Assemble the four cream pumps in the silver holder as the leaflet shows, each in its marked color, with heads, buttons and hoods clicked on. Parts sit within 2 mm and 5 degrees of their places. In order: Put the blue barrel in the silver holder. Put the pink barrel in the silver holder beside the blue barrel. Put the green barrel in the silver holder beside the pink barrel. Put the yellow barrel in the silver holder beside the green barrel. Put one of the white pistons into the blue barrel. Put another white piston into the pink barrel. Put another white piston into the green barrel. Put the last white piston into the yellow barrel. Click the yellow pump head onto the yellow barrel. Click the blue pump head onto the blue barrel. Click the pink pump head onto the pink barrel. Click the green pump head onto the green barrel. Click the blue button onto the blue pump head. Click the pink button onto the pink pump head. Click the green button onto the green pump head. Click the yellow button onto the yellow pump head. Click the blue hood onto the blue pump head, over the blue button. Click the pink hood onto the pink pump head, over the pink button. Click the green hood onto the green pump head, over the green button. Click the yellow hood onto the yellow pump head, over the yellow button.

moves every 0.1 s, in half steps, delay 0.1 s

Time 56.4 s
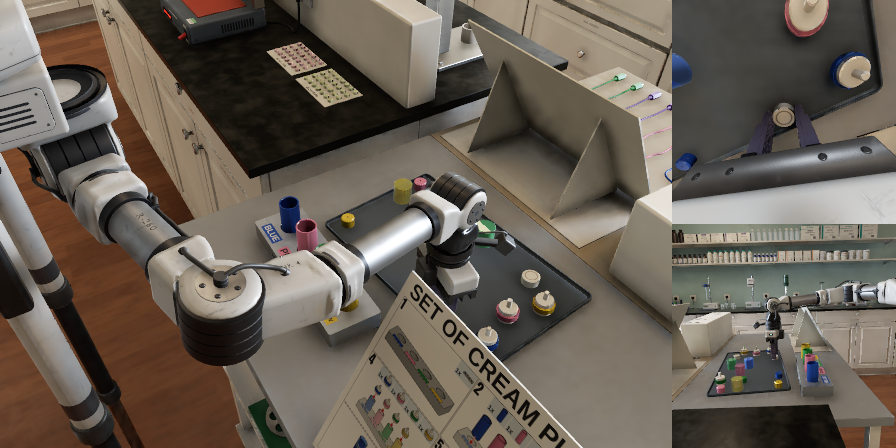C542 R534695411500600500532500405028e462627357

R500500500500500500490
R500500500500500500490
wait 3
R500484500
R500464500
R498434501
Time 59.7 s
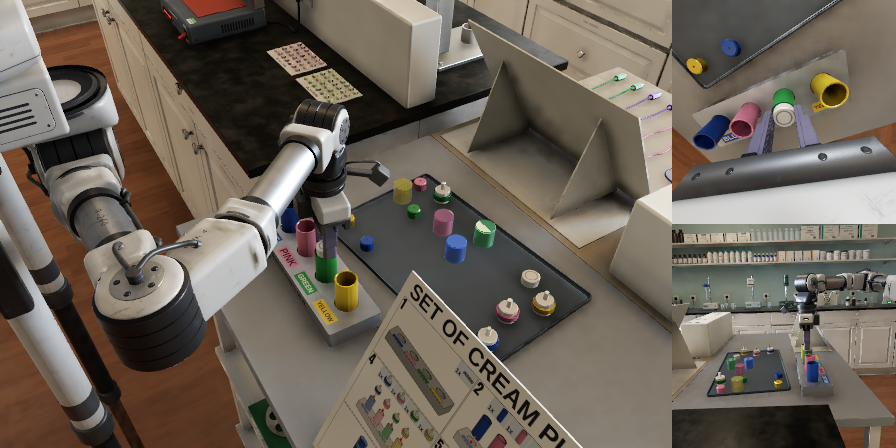C542 R488675429500600500532500405028e447615348

hold
hold
R500500500500500500515
hold
hold
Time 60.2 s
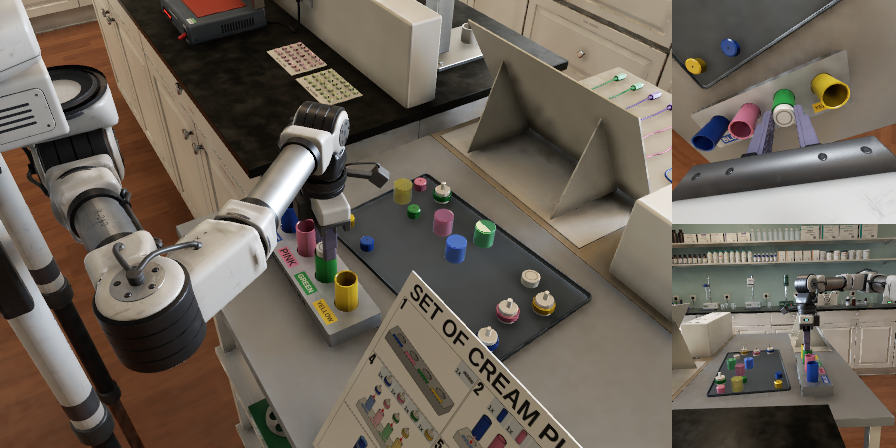C542 R488675429500600500532500405042e447615348

hold
hold
hold
hold
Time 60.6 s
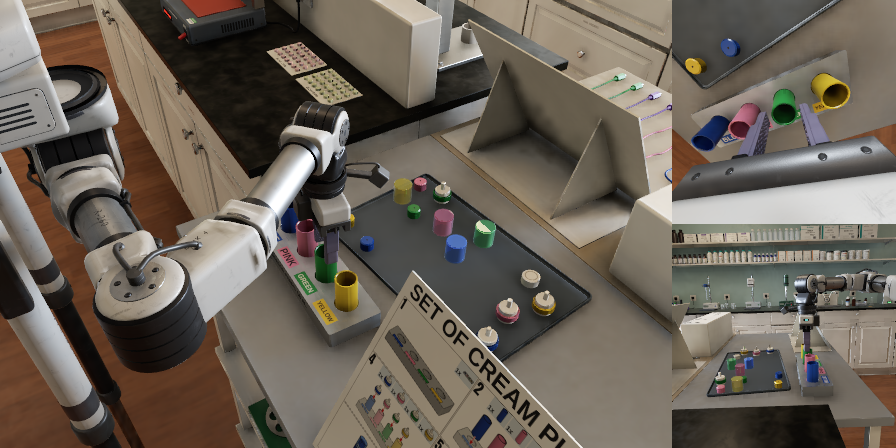C542 R488675429500600500532500405043e447615348

hold
hold
R507486500
R517476500
R539476500500504500500
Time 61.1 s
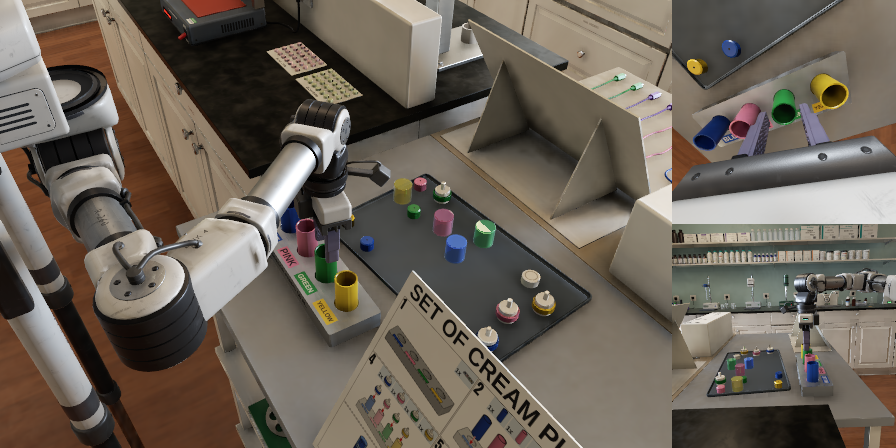C542 R490672429500600500532500405043e448614348

R562486499500508500500
R588496498500510500500
R605500498500512500500
R615500499500514500500
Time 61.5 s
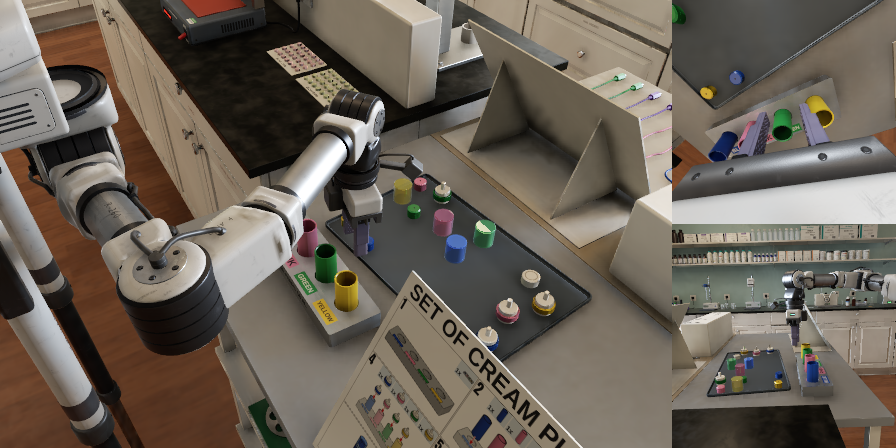C542 R505671428499600500526500403043e455613353

R619500501499514498500
R619500501499514498500
R619500501499514498500
R620500498501514497500
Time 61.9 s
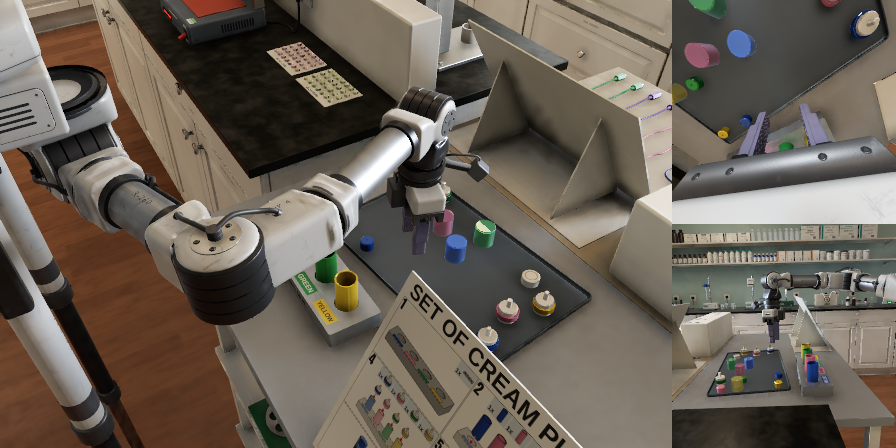C542 R529671429499600500516500401043e467614363

R620502498501514497500
R620502498499514498500
R619504501499514498500
R616514500499512498500
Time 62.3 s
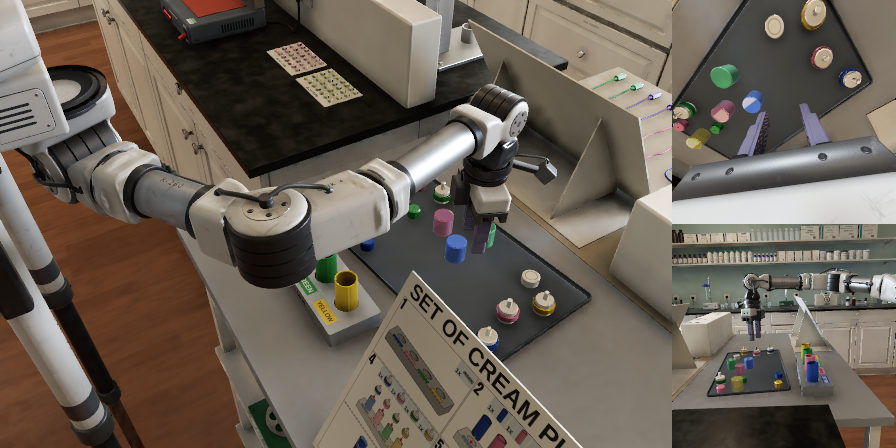C542 R556671428499600500505500400043e479615377

R611528499501512497500
R594546499501510497500
R572558499499508498500
R543552500499506498500
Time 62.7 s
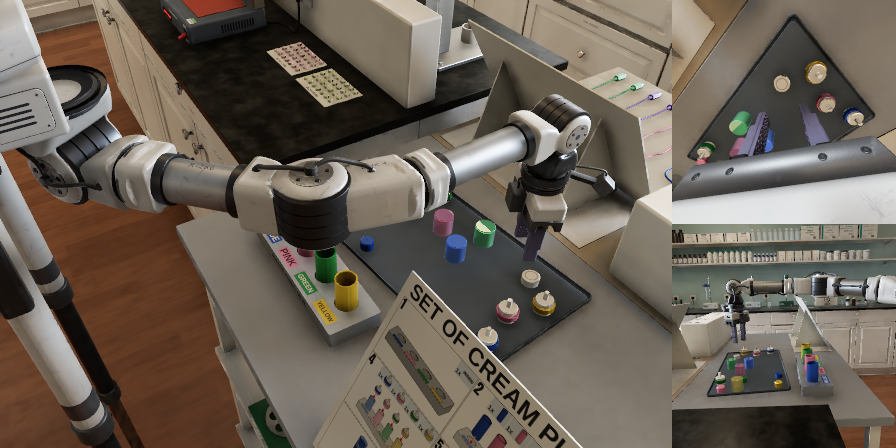C542 R573680428499600500499500400043e488620395

R524536500
R509516499
hold
hold
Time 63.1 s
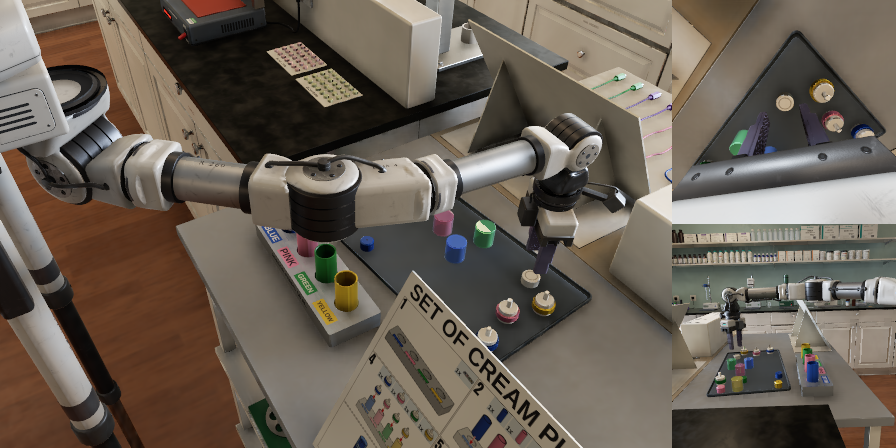C542 R574683428500600500498500400043e489623399

hold
hold
R500526500
R501548497
R499556498
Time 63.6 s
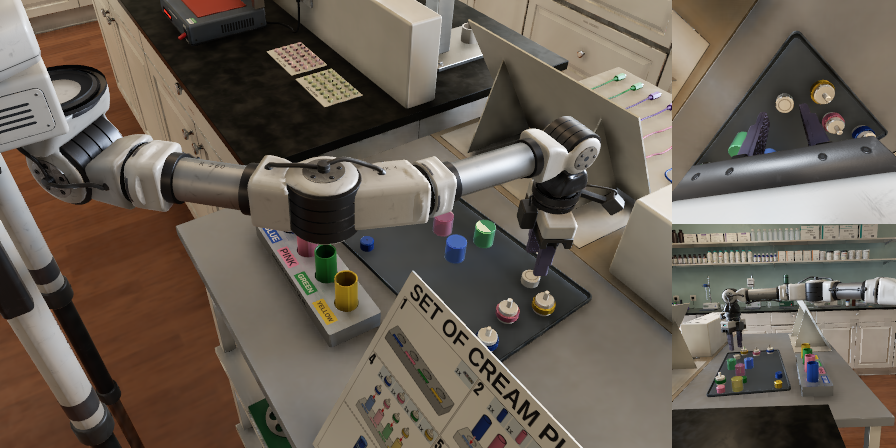C542 R574688428500600500498500400043e489625399

R499540498500500500476
R500524500
R500516500
hold
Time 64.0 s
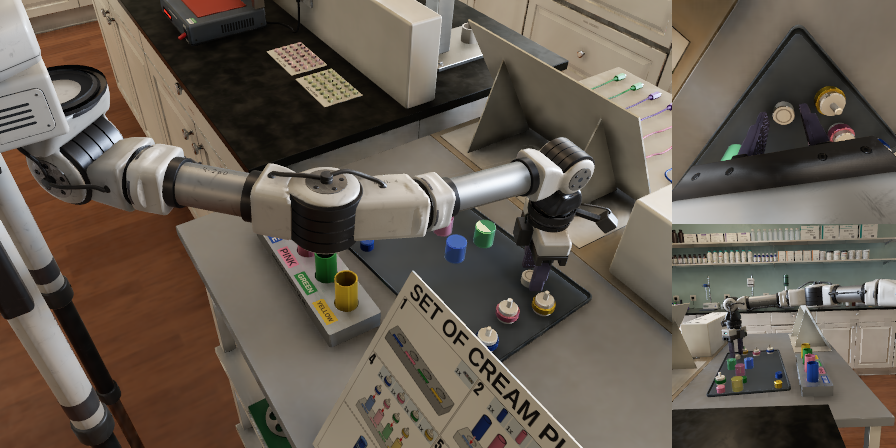C542 R574694428500600500498500400037e489628399

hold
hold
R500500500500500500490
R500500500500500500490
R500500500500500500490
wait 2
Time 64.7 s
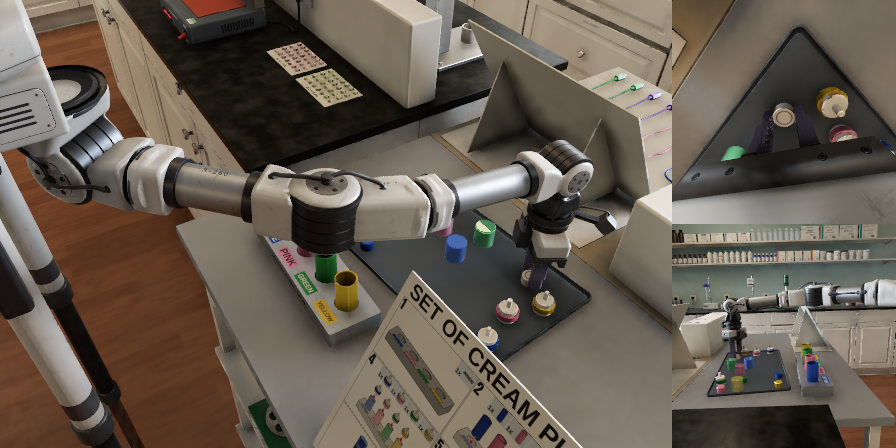C542 R574694428500600500498500400028e489628399

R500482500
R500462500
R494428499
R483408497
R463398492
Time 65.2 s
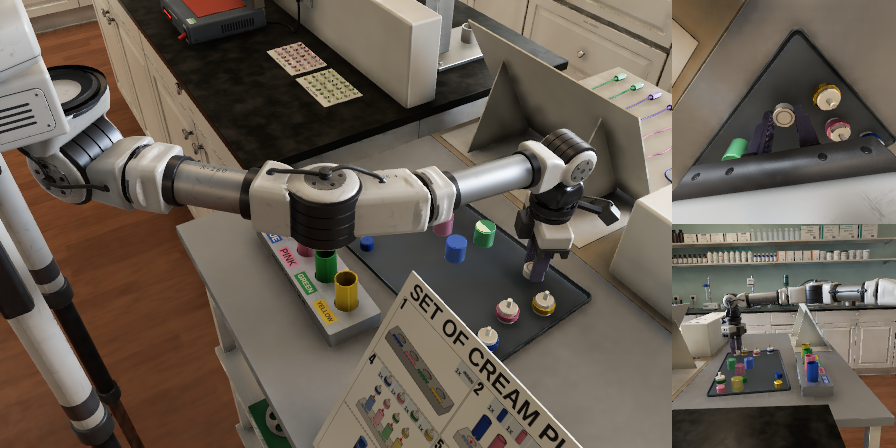C542 R574684428500600500498500400029e488622396

R441410487
R415440483
R394470480
R383490478
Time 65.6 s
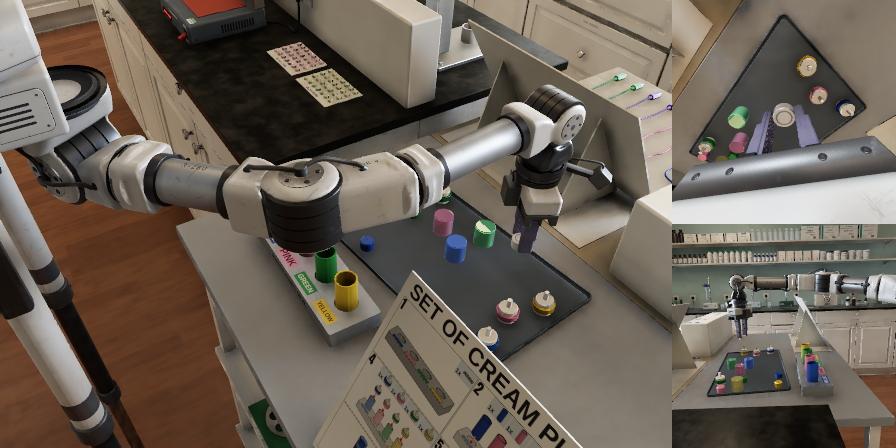C542 R558669425501600500498500400028e479614379

R380496477e432500408
R380500477
R380502477
R380502477
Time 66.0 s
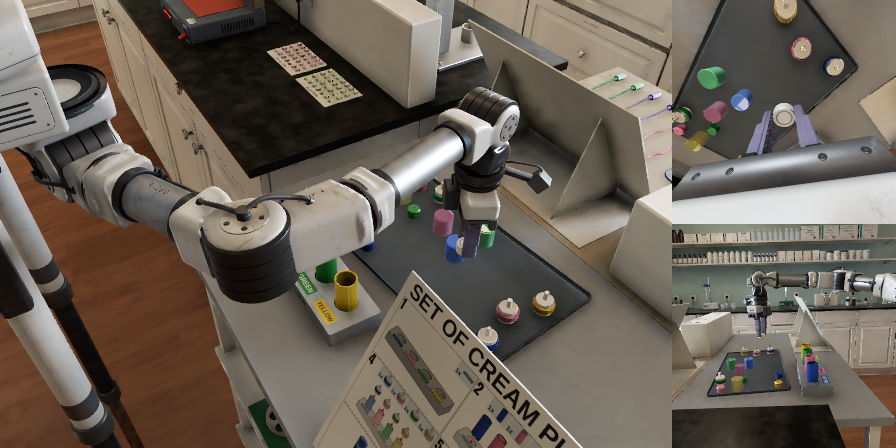C542 R537668421501600500498500400028e465613361

R380500477
R382500479
R383502478
R393502481
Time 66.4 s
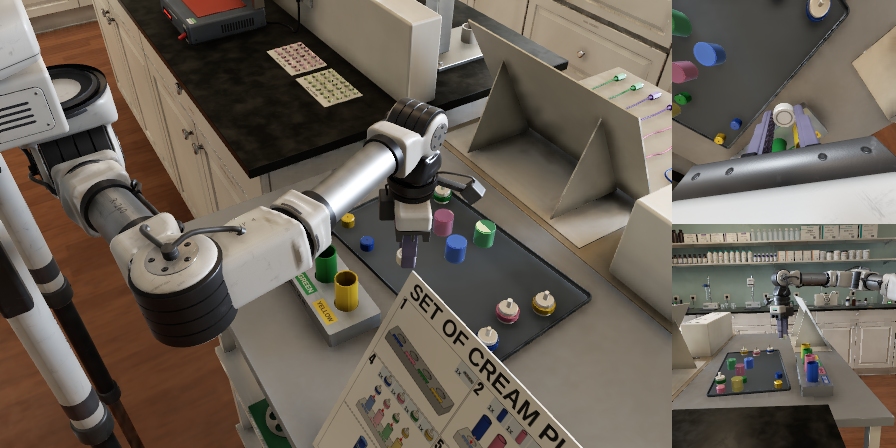C542 R513668416501600500498500400028e449612349

R409500484
R436502491
R459506494
R482506498
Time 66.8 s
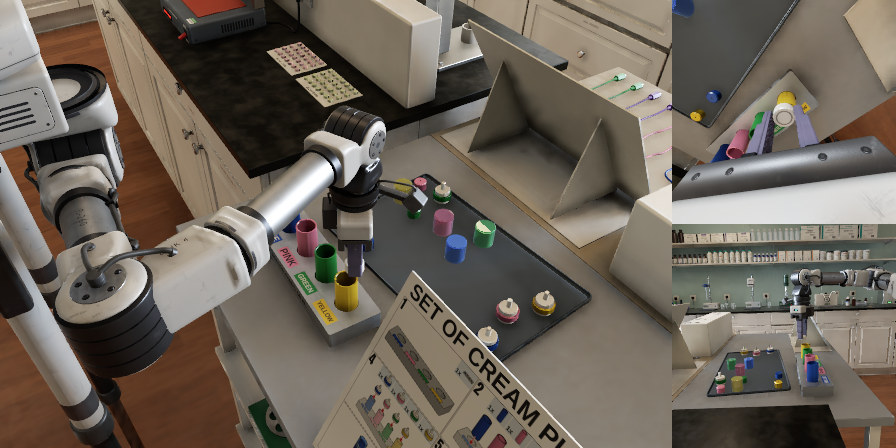C542 R497669413500600500498500400028e438612344

R494502499
hold
hold
hold
R501512502
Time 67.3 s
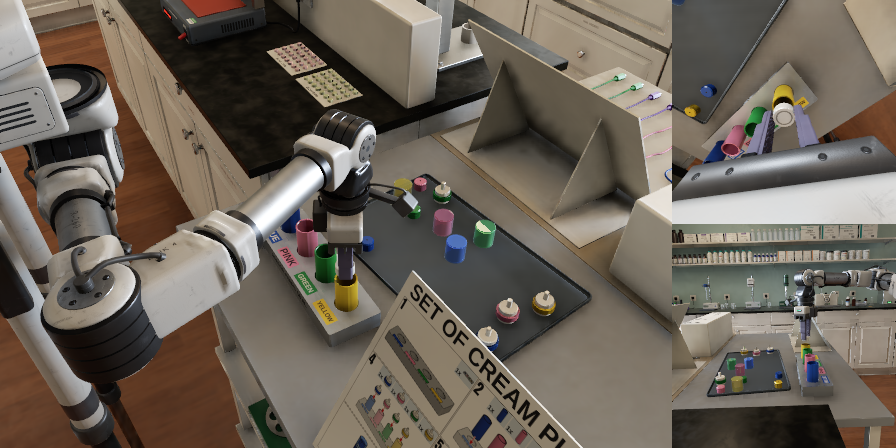C542 R496669413500600500498500400028e438613343

R503522501
R503526501
R503520501
R498514501
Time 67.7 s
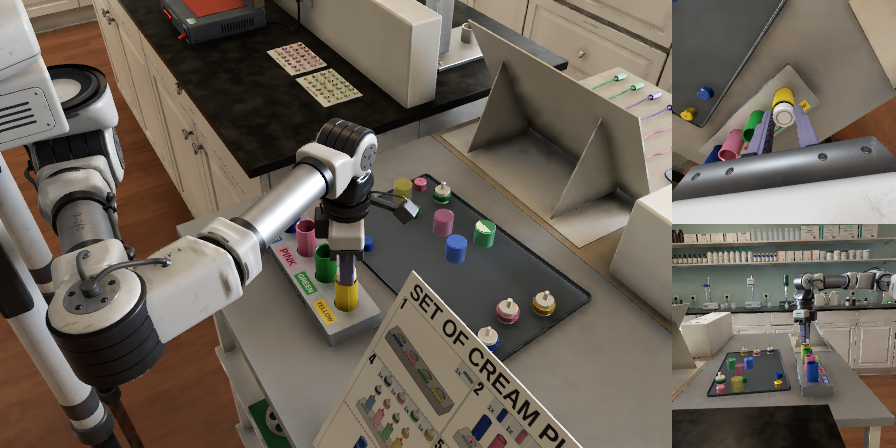C542 R496673413500600500498500400028e438615343

R498510501
R500506500
hold
hold
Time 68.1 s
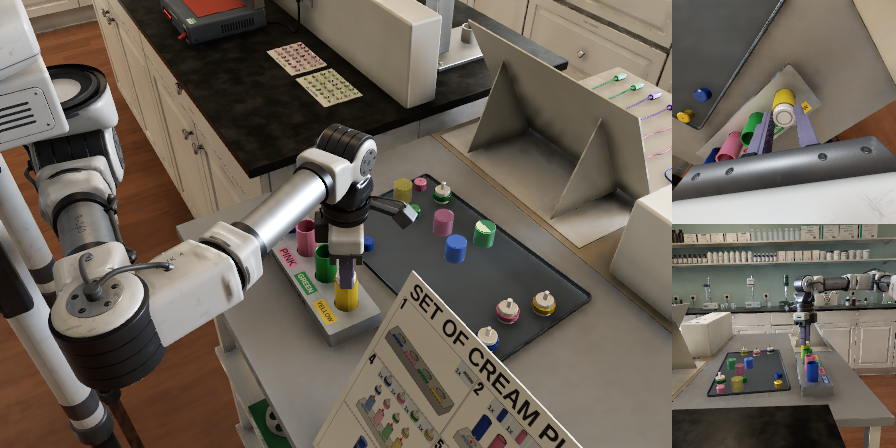C542 R496675413500600500498500400028e438615343

hold
R500500500500500500515
hold
hold
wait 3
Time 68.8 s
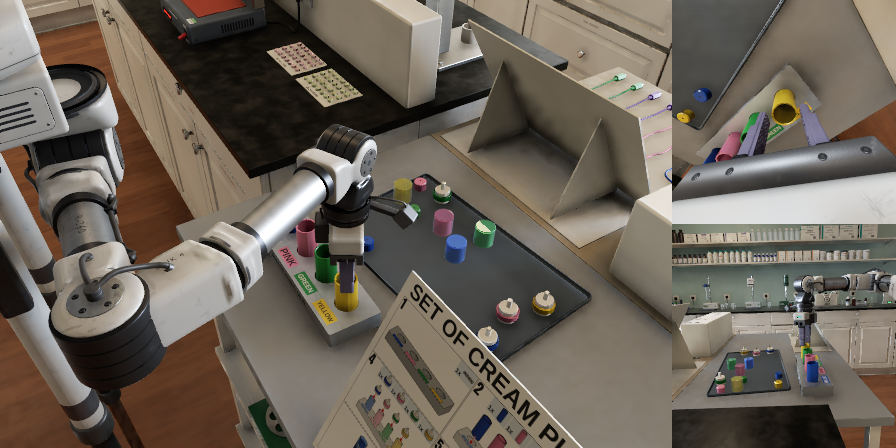C542 R496675413500600500498500400043e438615343

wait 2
R507486500
R514470500
R533462499
R555466499500502500511
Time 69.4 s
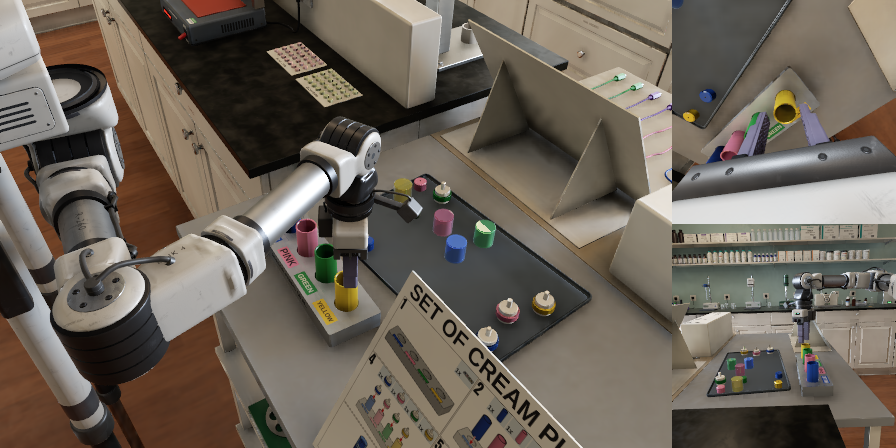C542 R499670413500600500498500400043e440613344

R581478498500504500500
R597492499
R607500500500504500500
R611502499
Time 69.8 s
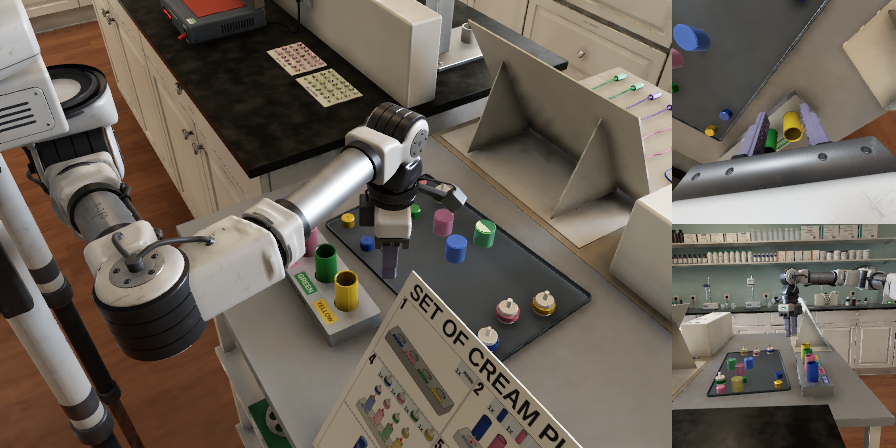C542 R517667413499600500496500400054e452612351

R613502498499504498500
R613502498
R613502498499504498500
R613502498
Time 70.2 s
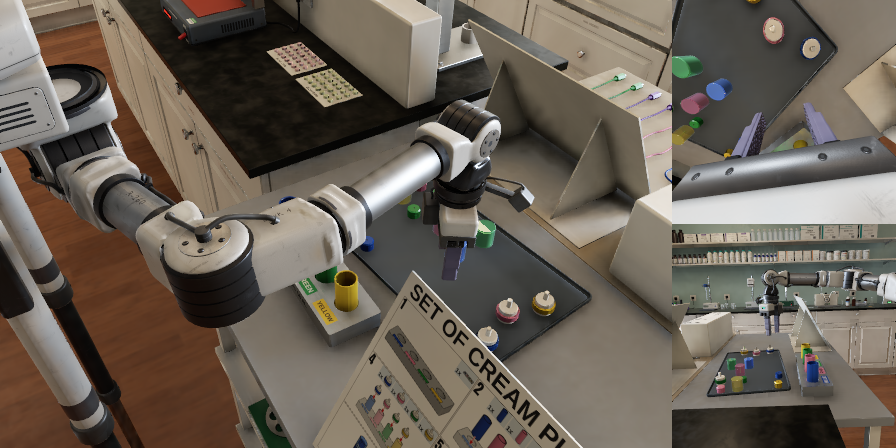C542 R542667413499600500493500400054e465613362

R613506498499504498500
R611512499499504498500
R607528500
R599544500501502497500
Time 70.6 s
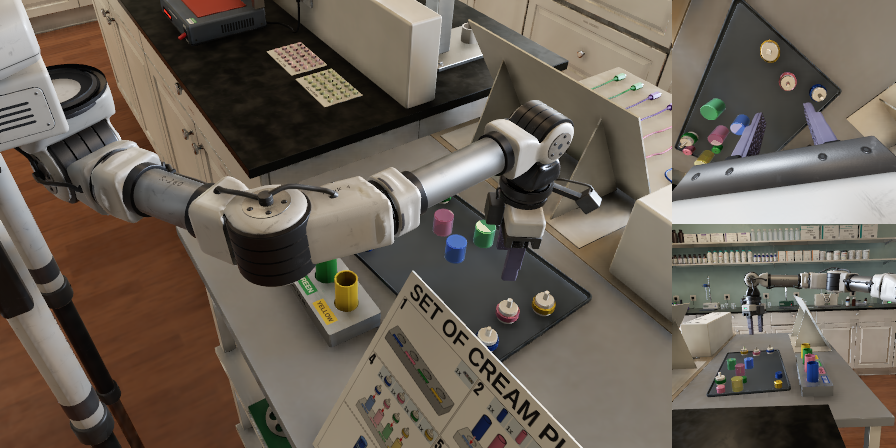C542 R564670413499600500491500400054e479615378

R584562499499502498500
R567566498499502498500
R540556499499502498500
R521536498
